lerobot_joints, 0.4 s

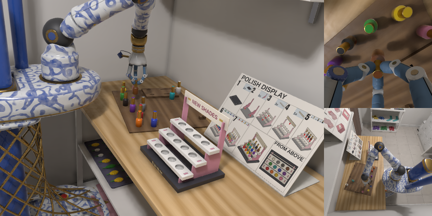R joints -140 -54 -115 123 -68 52 56, 432 76 114, 0 1 -100, 98 20 0, 10, tips 0 -13 145, 11 6 145, -11 7 145. Torso joints 589. Base. Camera -201 -1143 626, 50 76 -42, 86 -51 10
{"j1.pos": -139.7, "j2.pos": -54.5, "j3.pos": -115.2, "j4.pos": 123.3, "j5.pos": -68.1, "j6.pos": 51.9, "j7.pos": 55.9, "grip.pos": 7, "thumb_x.pos": 0.0, "thumb_y.pos": -12.9, "thumb_z.pos": 145.0, "index_x.pos": 10.8, "index_y.pos": 6.0, "index_z.pos": 145.3, "middle_x.pos": -11.4, "middle_y.pos": 6.6, "middle_z.pos": 145.5, "t1.pos": 588.9, "forward.pos": 0.0, "left.pos": 0.0, "turn_left.pos": 0.0}

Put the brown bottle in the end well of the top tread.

{"j1.pos": -120.1, "j2.pos": -48.4, "j3.pos": -107.1, "j4.pos": 127.7, "j5.pos": -61.7, "j6.pos": 53.6, "j7.pos": 42.8, "grip.pos": 12, "thumb_x.pos": 0.0, "thumb_y.pos": 8.9, "thumb_z.pos": 131.0, "index_x.pos": -17.2, "index_y.pos": -10.1, "index_z.pos": 122.8, "middle_x.pos": 17.0, "middle_y.pos": -9.1, "middle_z.pos": 123.0, "t1.pos": 588.9, "forward.pos": 0.0, "left.pos": 0.0, "turn_left.pos": 0.0}
